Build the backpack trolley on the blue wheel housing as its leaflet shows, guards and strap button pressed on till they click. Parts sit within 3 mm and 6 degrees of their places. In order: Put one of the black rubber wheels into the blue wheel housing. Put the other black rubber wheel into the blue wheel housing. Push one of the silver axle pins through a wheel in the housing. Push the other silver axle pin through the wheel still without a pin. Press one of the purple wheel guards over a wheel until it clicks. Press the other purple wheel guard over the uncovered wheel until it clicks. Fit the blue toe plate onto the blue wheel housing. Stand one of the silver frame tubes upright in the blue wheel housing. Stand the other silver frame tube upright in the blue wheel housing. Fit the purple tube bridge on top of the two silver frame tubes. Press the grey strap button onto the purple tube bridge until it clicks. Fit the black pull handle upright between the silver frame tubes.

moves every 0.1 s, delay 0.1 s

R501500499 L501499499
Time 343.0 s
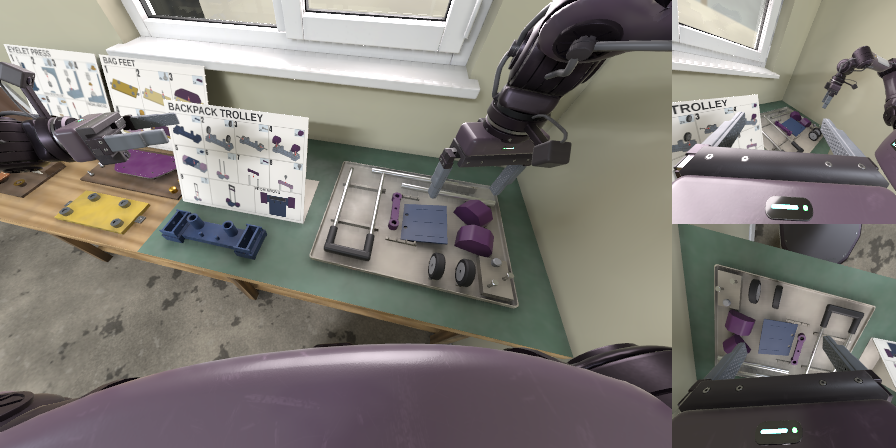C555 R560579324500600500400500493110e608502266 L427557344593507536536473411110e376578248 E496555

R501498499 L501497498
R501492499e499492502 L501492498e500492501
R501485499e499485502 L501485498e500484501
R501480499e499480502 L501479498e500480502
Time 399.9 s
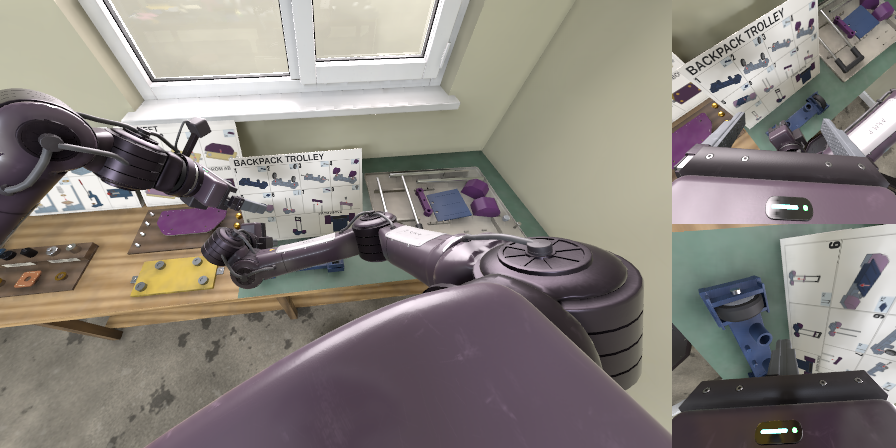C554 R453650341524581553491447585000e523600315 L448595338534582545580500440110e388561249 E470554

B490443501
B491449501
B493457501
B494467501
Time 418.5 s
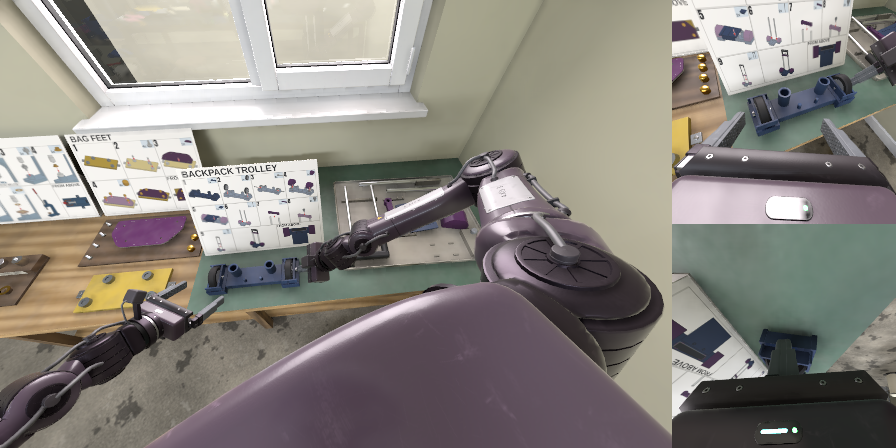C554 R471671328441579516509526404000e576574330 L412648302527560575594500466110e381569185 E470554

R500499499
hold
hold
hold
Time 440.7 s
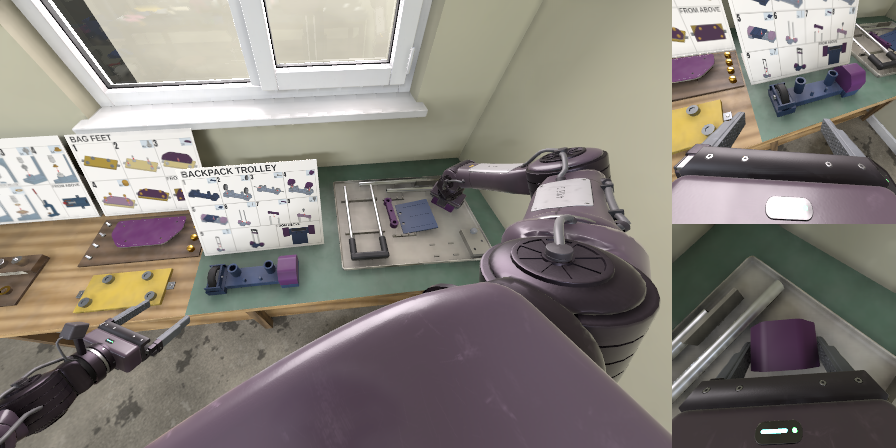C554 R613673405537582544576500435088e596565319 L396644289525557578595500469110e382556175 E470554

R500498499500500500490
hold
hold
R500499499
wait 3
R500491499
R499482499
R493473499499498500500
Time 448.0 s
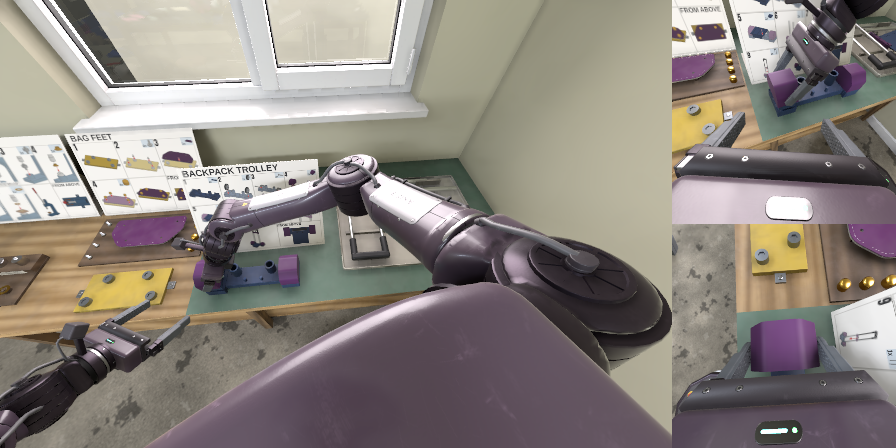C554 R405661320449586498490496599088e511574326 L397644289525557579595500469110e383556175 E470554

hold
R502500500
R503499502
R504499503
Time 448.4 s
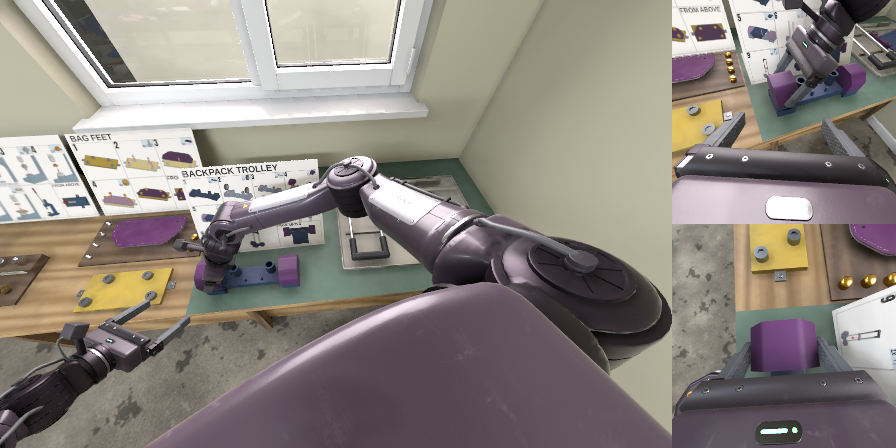C554 R405663320449586498490496599088e510574326 L397644289525557579595500469110e383556175 E470554

hold
hold
R502500500499499502500
R502501500497499504500
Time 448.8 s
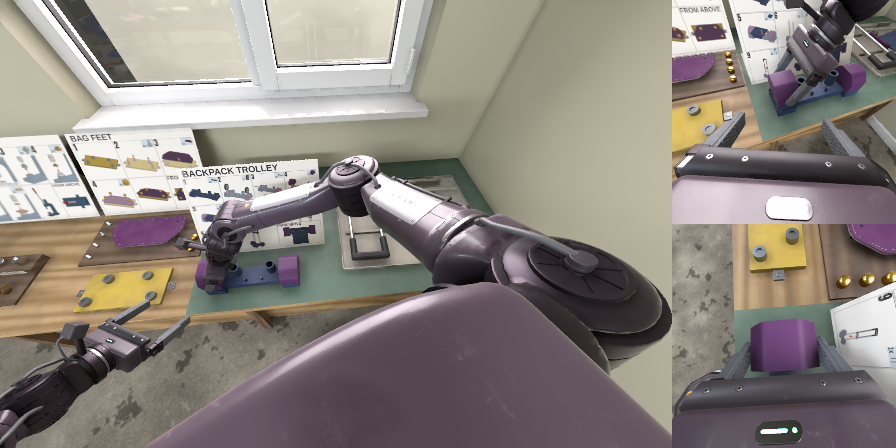C554 R405663321448585498490496599088e511574326 L397644289525557579595500469110e383556175 E470554

R503502500496500505500
R502501500496500504500
R502503500498500502500
R501504499
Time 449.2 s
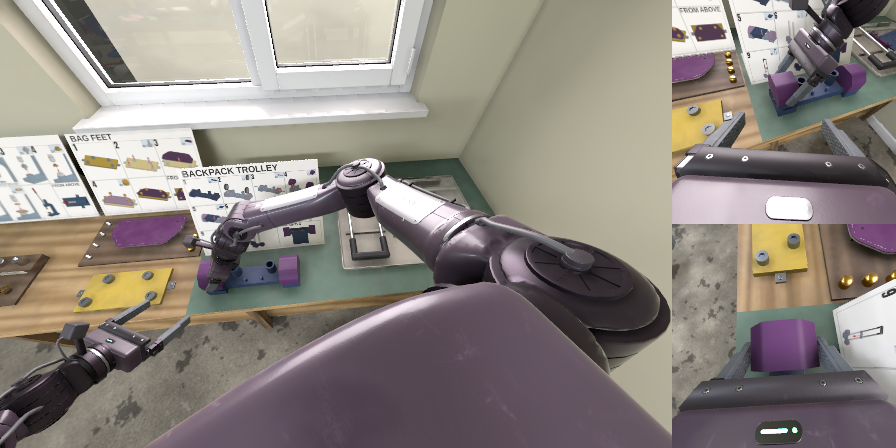C554 R405664321443582493489501599088e515577327 L397644289525557578595500469110e383556175 E470554

hold
R501500499
hold
hold
R501502500
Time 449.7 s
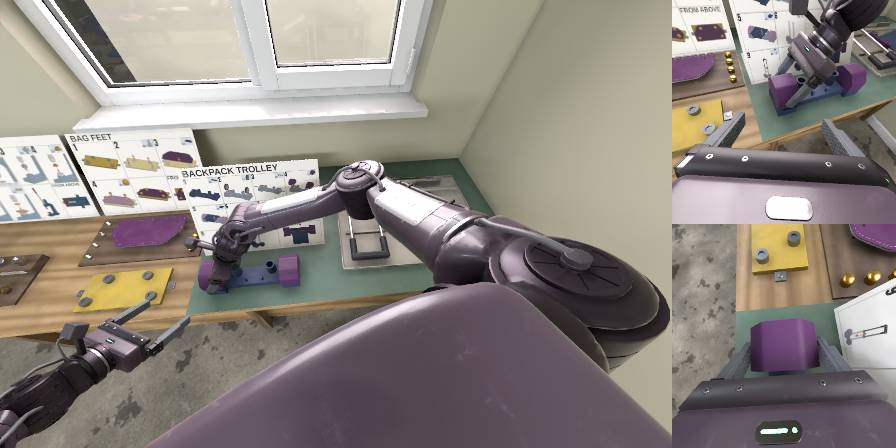C554 R405665321443582493489501599088e515577327 L397644289525557579595500469110e383556175 E470554

R501506499
R501508499
R501508499
R502508499
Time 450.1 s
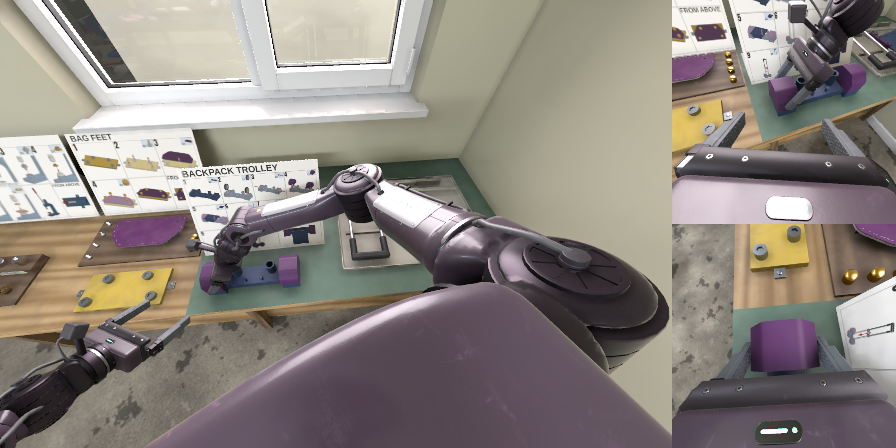C554 R405668321443582493489501599088e514579326 L397644289525557579595500469110e383556175 E470554

R503510500500500500500
R503511500
hold
R502507499
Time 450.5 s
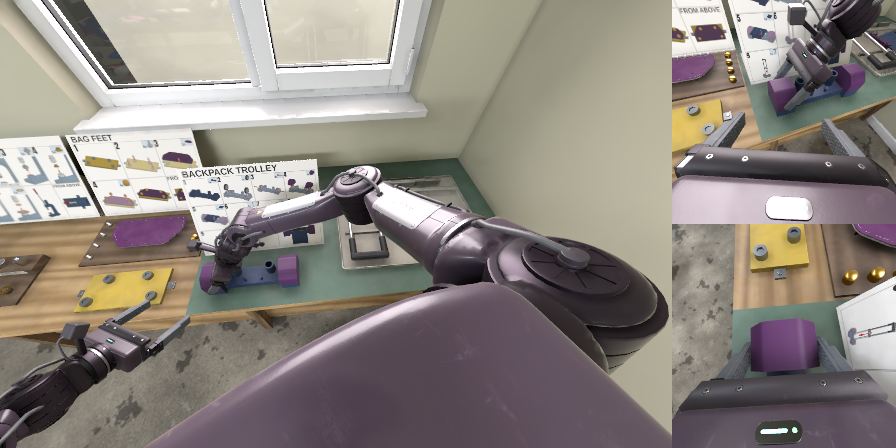C554 R404668322442581493489501599088e513580326 L396644289525556579595500469110e382556176 E470554

R502503499
R502501499
R502499499
hold
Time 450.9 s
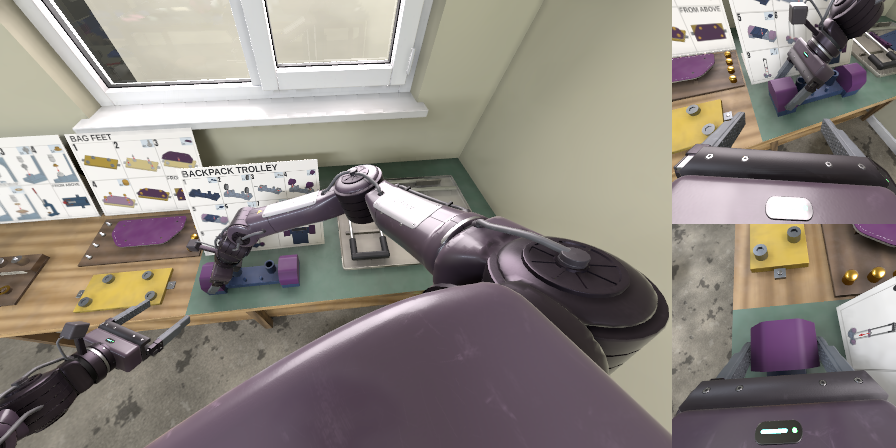C554 R405668321442581493489501599088e514579326 L396644289525557578595500469110e383556175 E470554

R502498499
hold
hold
R502498500500500499512
hold
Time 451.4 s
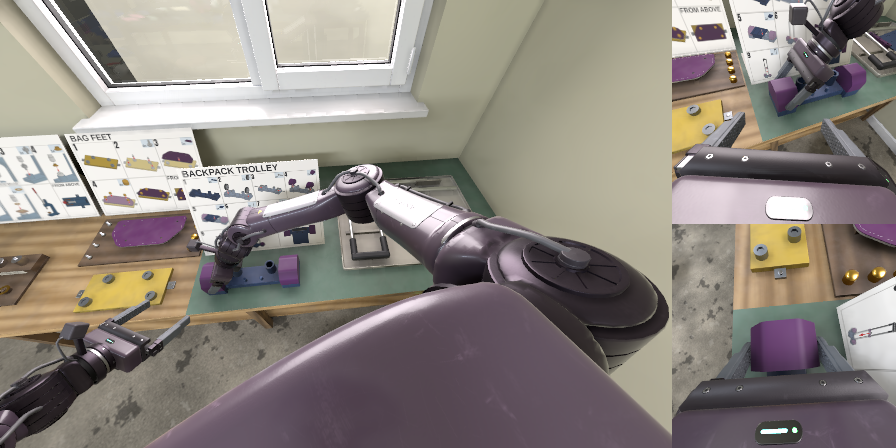C554 R405668321442581493489501599088e514579326 L397644289525557578595500469110e383556175 E470554

hold
hold
hold
hold
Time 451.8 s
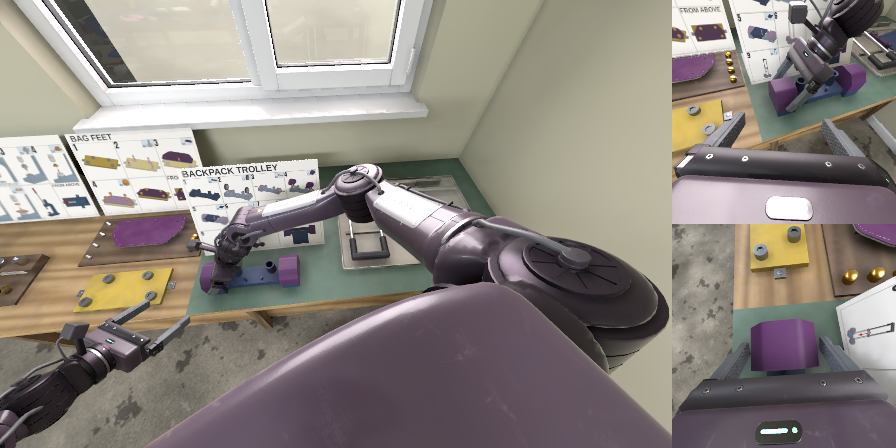C554 R405668321443582493489501599100e514579326 L397644289525557579595500469110e383556175 E470554

hold
R504492500
R506483500
R508475500
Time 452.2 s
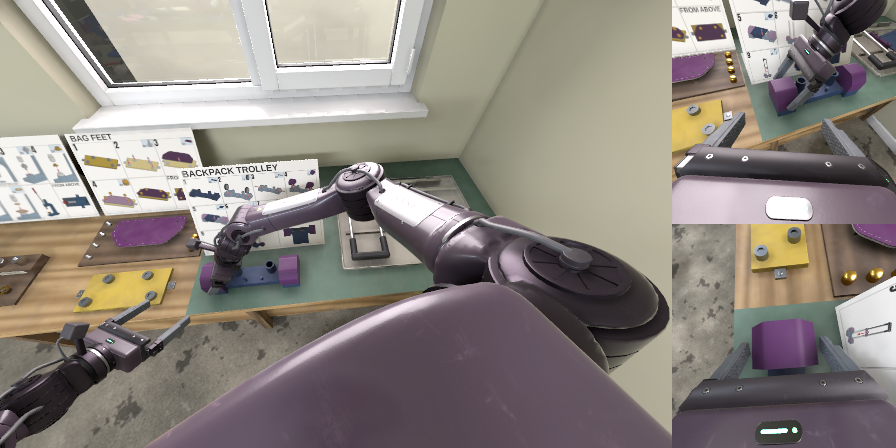C554 R406665321443582493489501599100e515578326 L397644289525557578595500469110e383556175 E470554

R513472502500500500510
R527477508
R543485514500500499500
R553490518500500498500
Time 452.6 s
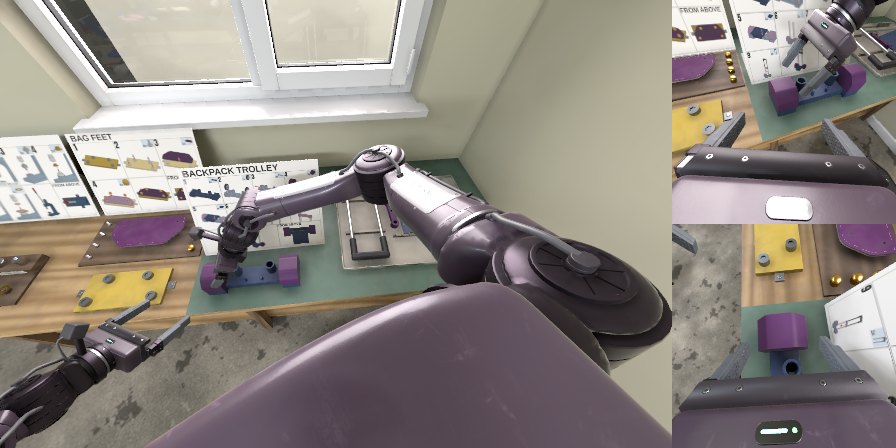C554 R415656324443582494490501599100e523573332 L397644289525556579595500469110e383556175 E470554

R556492520500500498500
R557495519500500498500
R557496519500500498500
R557497519500500498500
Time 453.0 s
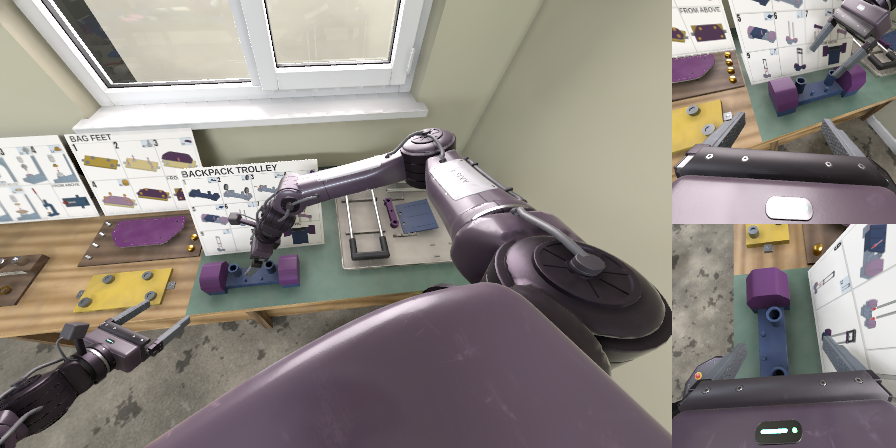C554 R439652332445584494490500599110e544568338 L396644289525556579595500469110e382556175 E470554

R557498519500500498500
R557499520500500498500e544486494
R557499520500500498500
R557499519500500498500
